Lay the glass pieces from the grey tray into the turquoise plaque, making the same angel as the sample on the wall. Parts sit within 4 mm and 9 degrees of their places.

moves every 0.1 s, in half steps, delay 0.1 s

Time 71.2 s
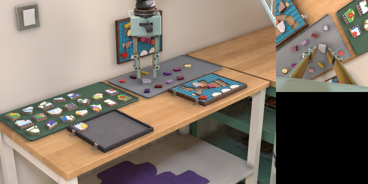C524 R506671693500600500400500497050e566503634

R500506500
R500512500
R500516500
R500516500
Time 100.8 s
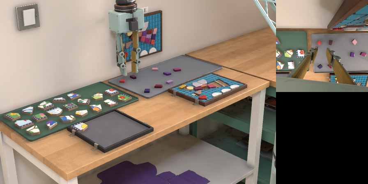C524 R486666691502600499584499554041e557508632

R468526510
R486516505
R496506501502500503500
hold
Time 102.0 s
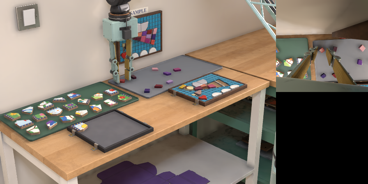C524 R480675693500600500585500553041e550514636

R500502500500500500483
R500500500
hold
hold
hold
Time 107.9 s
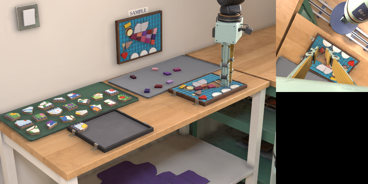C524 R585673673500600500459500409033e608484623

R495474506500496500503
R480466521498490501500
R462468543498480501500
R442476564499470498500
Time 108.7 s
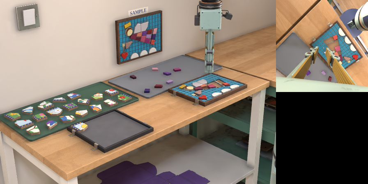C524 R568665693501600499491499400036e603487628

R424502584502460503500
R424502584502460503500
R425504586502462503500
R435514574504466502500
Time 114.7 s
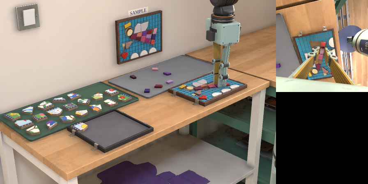C524 R578673671500600500537500407022e605485622

R500500500500500500505
hold
hold
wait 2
R500488500500498500500
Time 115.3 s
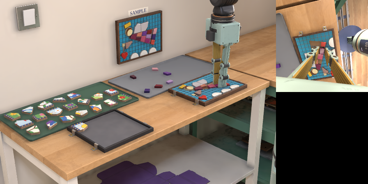C524 R578673671500600500537500407027e605485622

R496474501500494500506
R481466501500478500500
R463468503500458500500
R447476505500440500500
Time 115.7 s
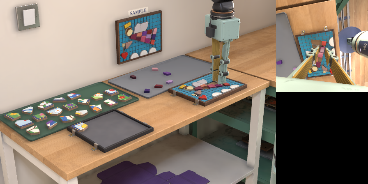C524 R576669671500600500544500410033e606483618

R436486506500426500500
R430496507500420500500
R431498506498418501500
R431500506499420503500
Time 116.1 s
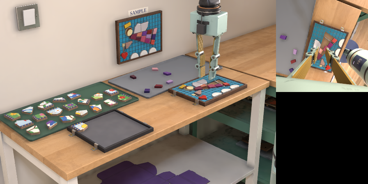C524 R563665672501600500583499444033e601483617

R431502506499420503500
R431502506499420503500
R430500507499420503500
R431500506498420504500
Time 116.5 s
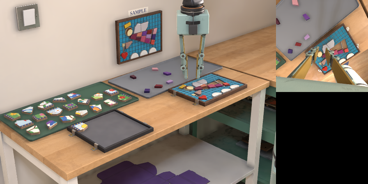C524 R547665674501600500600499509033e590487619

R431500506498420504500
R432502508499420503500
R431502506499420503500
R431500506499420503500
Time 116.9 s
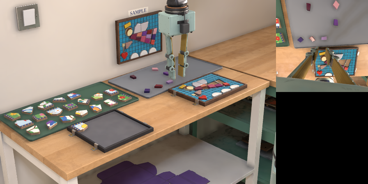C524 R534665675501600500581499558033e584490621

R433502505499420503500
R440514505501430504500
R450524505501444504500
R466528504499462503500
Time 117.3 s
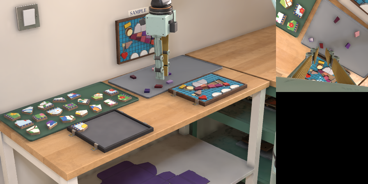C524 R518667677501600500531500595033e574495623

R480524502499476503500
R491514501
hold
R502500499501500502500
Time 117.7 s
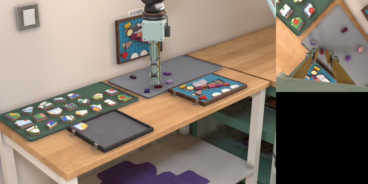C524 R514671677501600499516500599033e571497625

hold
R500500500
hold
R501506502
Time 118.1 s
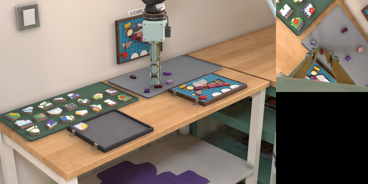C524 R514671677500600500516500599033e571497625

R501512502
R500516500
R500516500
R500512500
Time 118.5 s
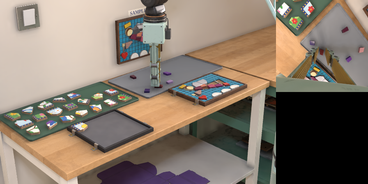C524 R514674677500600500516500599033e569498627

R500508500
hold
R500502500500502500483
hold
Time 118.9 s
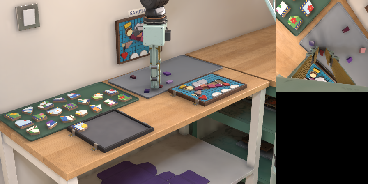C524 R514675677500600500516500599033e569499627

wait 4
R500500500500500500496
hold
hold
R500488500
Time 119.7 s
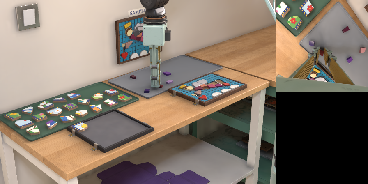C524 R514675677500600500517500599019e569499627

R506474501500506500500
R522460500500522500500
R538456503500542500500
R557464505500562500500
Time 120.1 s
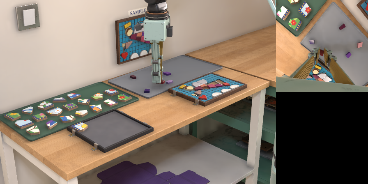C524 R517669677500600500528500596019e572496625

R569480505499574498500
R575494506499580498500
R575498506499582498500
R575500506501582497500
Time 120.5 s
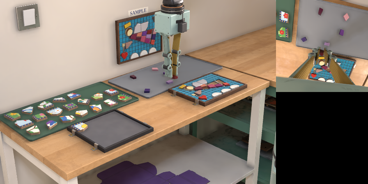C524 R532665679498600500575501566019e583491622

R575500506499580496500
R574500505499580496500
R574500505499580496500
R574500505501580497500
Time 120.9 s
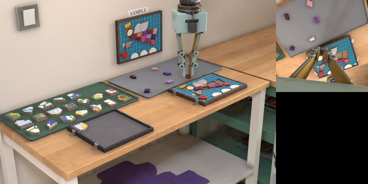C524 R548665680499600500599501510019e592488622

R575500506501582497500
R575500506501582497500
R574502505499578496500
R564510504499570496500
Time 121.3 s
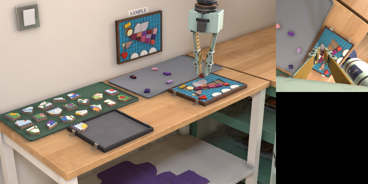C524 R564665681498600500587502451019e601485622

R552520505499558496500
R537522504499540496500
R523520501501522497500
R510512500501510497500
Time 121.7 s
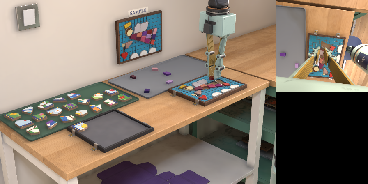C524 R575669681499600499561500421019e605486625

hold
hold
R498504501
R498510501
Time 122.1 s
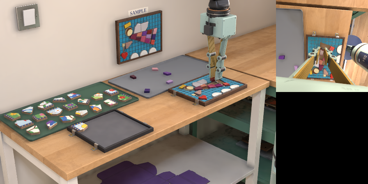C524 R575670682500600500560500420019e604486626

R500514500
R500514500
R500510500501502502500
R500506500
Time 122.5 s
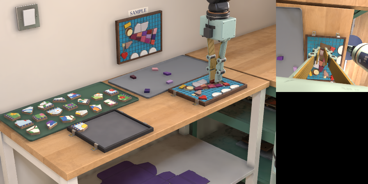C524 R575673682500600500560500420019e603487628

hold
R500502500
hold
hold
R500500500500500500510
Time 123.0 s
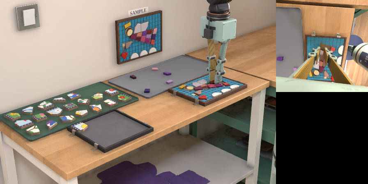C524 R575673682500600500560500420019e603487628

R500500500500500500505
hold
hold
hold
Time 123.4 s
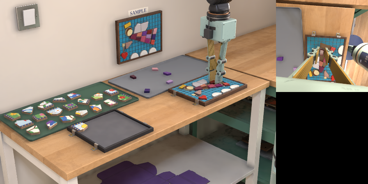C524 R575673682500600500560500420024e603487628

hold
R498488501500498500500
R495474503500496500515
R479466515500488500500
R457468530500478500500
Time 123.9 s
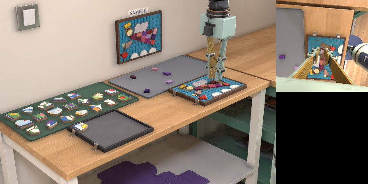C524 R573669683499600500563501423032e604486625

R434476546499468498500
R420484553500460500500
R413496558500456500500
R415500556501456502500
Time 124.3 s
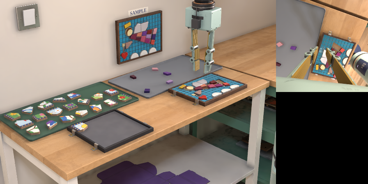C524 R558665693501600499582499443039e596489630

R414504559501456502500
R416502558502456503500
R414502559502456503500
R415502556502456503500
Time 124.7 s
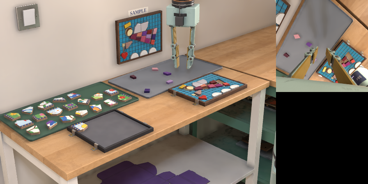C524 R540665706502600499596498472039e586497638

R413502558502456503500
R418504557502458503500
R426514551503462505500
R438526540502468503500
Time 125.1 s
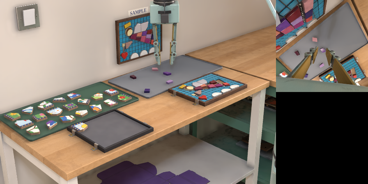C524 R522666718502600499600498503039e576506646

R459528528502478503500
R474526518503488505500
R490514507503494505500
hold
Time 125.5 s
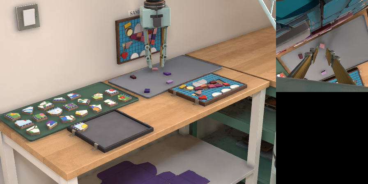C524 R516671722501600500599499515039e571511650

R500502500
hold
hold
R500506500
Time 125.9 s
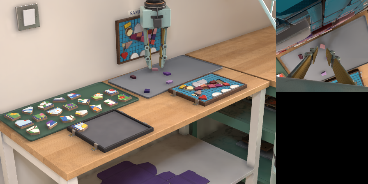C524 R516671722500600500599500515039e571510650

R500512500
R500516500
R500516500
R500514500
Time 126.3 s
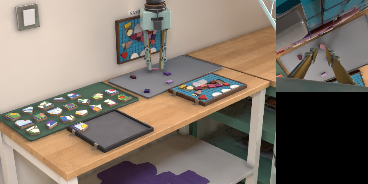C524 R516674722500600500599500515039e570512651

R500508500
R500502500
R500500500500500500483
hold
hold
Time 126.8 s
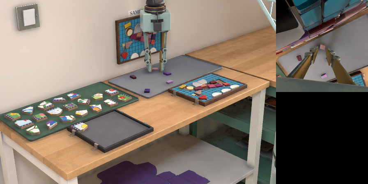C524 R516675722500600500599500515039e570512652

hold
hold
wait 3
R503488498500498500500
R510474493500494500500
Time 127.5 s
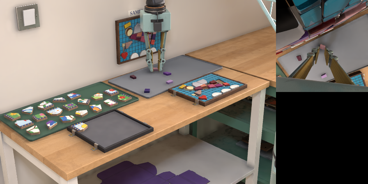C524 R516675722500600500599500515025e570512651

R529460485500478500500
R547458477500458500500
R567466466499442498500
R576480462499432498500
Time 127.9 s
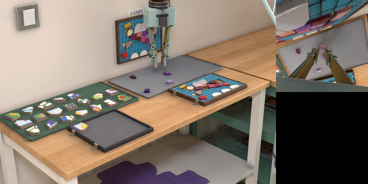C524 R522668719499600501595500532025e576506646

R579492460498428497500
R582496457498428497500
R582500457498428497500
R582500457498428497500
